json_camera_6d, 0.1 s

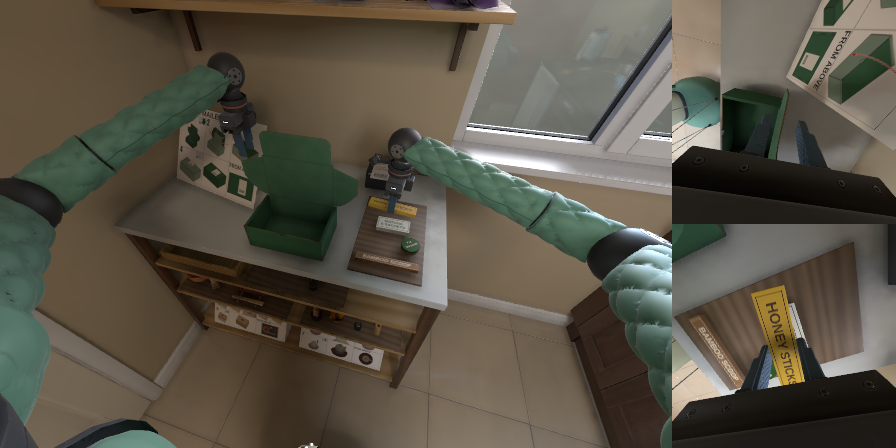R 181 -60 854, 0 71 71, 39 -65 65, 35. L -272 -228 815, 0 71 71, 28 -68 68, 34. Base. Camera 669, 0 -71 -70
{"right": {"position": [0.181, -0.060, 0.854], "rotation": [-0.922, -0.275, 0.272, 0.387, -0.654, 0.650], "gripper": 0.035}, "left": {"position": [-0.272, -0.228, 0.815], "rotation": [-0.961, -0.195, 0.196, 0.277, -0.680, 0.679], "gripper": 0.034}, "base": [0.000, 0.000, 0.000]}

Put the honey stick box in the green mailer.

{"right": {"position": [0.155, -0.032, 0.815], "rotation": [-0.944, -0.231, 0.236, 0.330, -0.664, 0.671], "gripper": 0.030}, "left": {"position": [-0.272, -0.228, 0.816], "rotation": [-0.961, -0.195, 0.196, 0.277, -0.679, 0.680], "gripper": 0.034}, "base": [0.000, 0.000, 0.000]}
